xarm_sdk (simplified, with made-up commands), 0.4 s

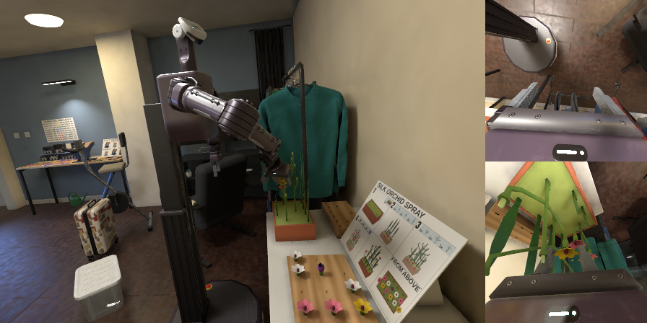R 418 -21 239, 31 50 -81, -85 53 0, 47. L 45 365 209, 0 0 -100, 0 100 0, 110. Base. Camera 310 -1071 614, -7 97 -24, 99 4 -10
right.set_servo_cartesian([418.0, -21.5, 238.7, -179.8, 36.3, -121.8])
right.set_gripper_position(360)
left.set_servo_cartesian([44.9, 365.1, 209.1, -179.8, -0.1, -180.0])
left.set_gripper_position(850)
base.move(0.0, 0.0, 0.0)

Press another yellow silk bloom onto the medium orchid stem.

right.set_servo_cartesian([417.7, -28.6, 239.9, -179.9, 35.2, -121.9])
right.set_gripper_position(284)
left.set_servo_cartesian([46.7, 364.7, 209.4, -179.9, -0.1, -180.0])
base.move(0.0, -0.1, 0.0)
